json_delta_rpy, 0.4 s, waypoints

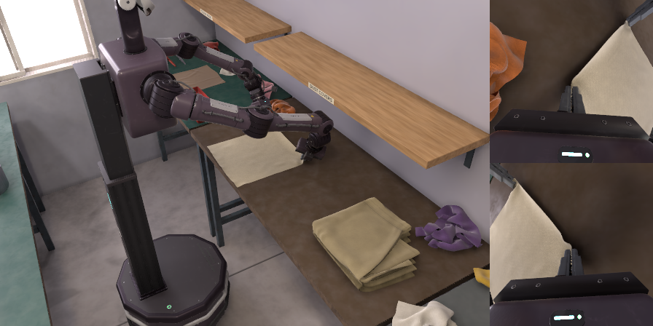R 616 -183 22, 5 58 -81, 74 -57 -36, 2. L 617 120 23, 5 -58 -82, -74 -57 35, 2. Base. Camera -248 -1514 1176, 33 74 -59, 89 -45 -7

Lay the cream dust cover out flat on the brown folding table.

{"right": {"position": {"x": 20.3, "y": -0.9, "z": -3.3}, "rotation": {"roll": -0.5, "pitch": 0.2, "yaw": -1.8}, "grip": 0.00}, "left": {"position": {"x": 16.9, "y": 0.1, "z": -5.1}, "rotation": {"roll": 0.0, "pitch": 0.2, "yaw": 2.1}, "grip": 0.04}, "base": {"forward": 0.0, "left": 0.2, "turn_left": 0.0}}
